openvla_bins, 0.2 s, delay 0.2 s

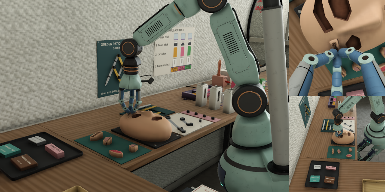R -58 55 1224, -3 97 26, -11 25 -96, 2, tips 0 -7 147, 10 6 147, -7 5 147. Camera 466, 3 -97 -26

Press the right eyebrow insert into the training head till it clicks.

128 129 128 128 128 128 0 128 128 128 128 128 128 128 128 128
